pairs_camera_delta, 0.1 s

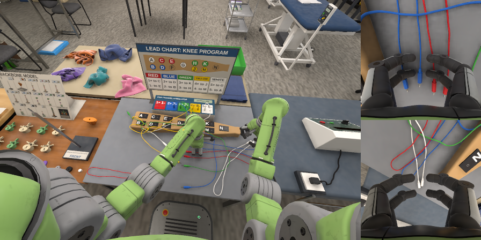R 360 101 751, 0 58 82, -52 -70 49, 20, tips 19 -18 131, 18 18 130, -18 18 130, -18 -17 130. L 106 166 840, 17 59 79, -16 81 -57, 19, tips 18 18 130, 18 -17 131, -18 -18 131, -18 18 131. Base. Camera 1544, 0 -58 -82

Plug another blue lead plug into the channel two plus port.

R: position x=+0 y=+0 z=+0 rotation rx=+0.0 ry=+0.1 rz=+0.0 grip=-1 thumb thumb_x=+0 thumb_y=+0 thumb_z=+0 index index_x=+0 index_y=+0 index_z=+0 middle middle_x=+0 middle_y=+0 middle_z=+0 ring ring_x=+0 ring_y=+0 ring_z=+0 | L: position x=-8 y=+0 z=+3 rotation rx=+0.9 ry=-5.1 rz=+3.7 grip=-1 thumb thumb_x=-1 thumb_y=+0 thumb_z=+1 index index_x=+0 index_y=+0 index_z=+0 middle middle_x=+0 middle_y=+0 middle_z=+0 ring ring_x=+0 ring_y=+1 ring_z=+1 | base forward=+0 left=+0 turn_left=+0.0
